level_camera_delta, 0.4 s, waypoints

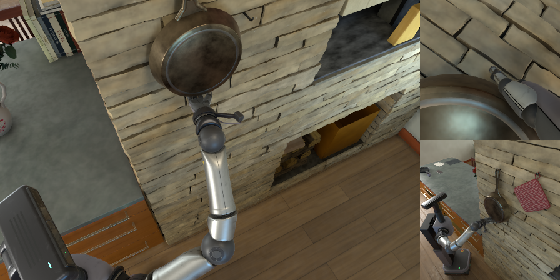R -32 638 636, -7 -58 81, -34 78 53, 0, tips 53 81 67, 19 62 84, 4 52 80, -11 60 85. Camera 2170, 0 84 55, 100 0 0

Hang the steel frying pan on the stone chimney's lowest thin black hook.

R502501500505507500500t494502499i500492494m500495493r500491495
